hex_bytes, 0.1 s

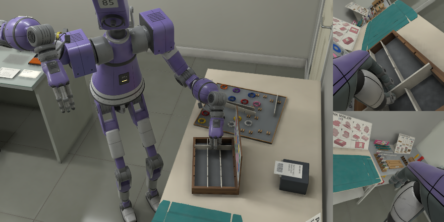R -388 826 1081, 0 100 0, 43 0 -90, 96, tips 15 -12 123, 21 106 124, 4 106 125, -13 107 122. L 146 1345 1340, 1 100 -9, 11 8 99, 0, tips 15 -39 123, 23 -53 125, 6 -52 125, -10 -43 56. Base. Camera 1397, -4 64 77, 100 6 0

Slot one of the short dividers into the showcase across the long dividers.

80080080080080080000080080080080080080080080080080080080080080181A800800800FFF800800800800800800800800800800800800800800800
